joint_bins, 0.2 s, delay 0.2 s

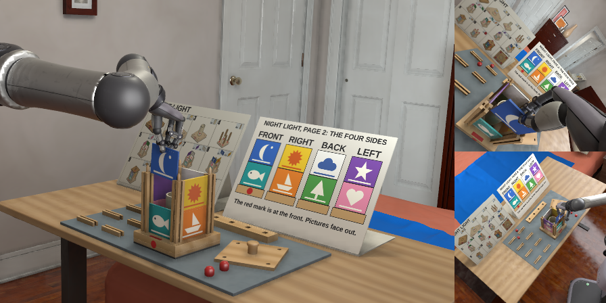R joints 104 108 79 136 -124 -73 63, 380 -358 247, 5 3 -100, 86 -51 3, 0, tips 13 32 105, 21 44 106, 6 45 105, -9 36 48. Torso joints 824. Base. Camera -929 -908 526, 94 29 -20, 30 -95 4

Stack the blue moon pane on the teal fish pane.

127 127 126 128 126 128 130 0 128 128 127 128 127 127 128 128 128 128 128 128 128 128 128 128
